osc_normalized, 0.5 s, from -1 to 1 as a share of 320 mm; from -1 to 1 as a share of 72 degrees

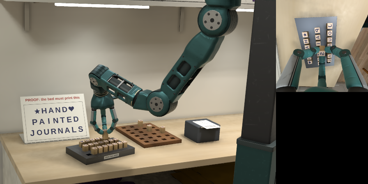R 532 -20 99, -10 -7 -99, -65 76 1, 17, tips 0 -17 152, 15 9 152, -14 8 152. Base. Camera -545 1348 649, 55 -81 -22, -82 -57 5

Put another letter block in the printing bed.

[-0.008, 0.280, -0.008, -0.018, 0.041, 0.036, 0.97, 0.000, 0.000, 0.000, 0.000, 0.000, 0.000, -0.003, -0.002, 0.002, 0.000, 0.000, 0.000]
